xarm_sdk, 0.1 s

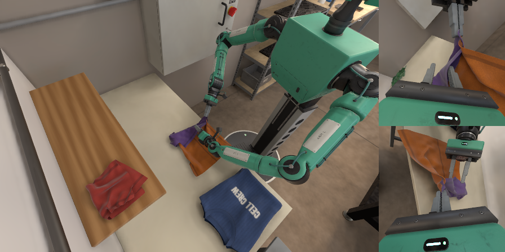R 475 -166 890, 54 54 -65, 68 18 71, 3. L 559 -100 872, 3 -95 -30, -63 22 -75, 34. Base. Camera 905 441 1776, -27 -52 -81, -92 40 5
right.set_servo_cartesian([475.3, -166.2, 890.0, 132.4, -15.8, 121.4])
right.set_gripper_position(20)
left.set_servo_cartesian([558.7, -100.3, 872.0, -111.9, -36.5, -164.8])
left.set_gripper_position(262)
base.move(0.0, 0.0, 0.0)

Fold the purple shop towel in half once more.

right.set_servo_cartesian([475.4, -166.2, 890.0, 132.3, -15.7, 121.4])
right.set_gripper_position(4)
left.set_servo_cartesian([557.6, -103.4, 869.9, -111.8, -36.5, -164.9])
left.set_gripper_position(235)
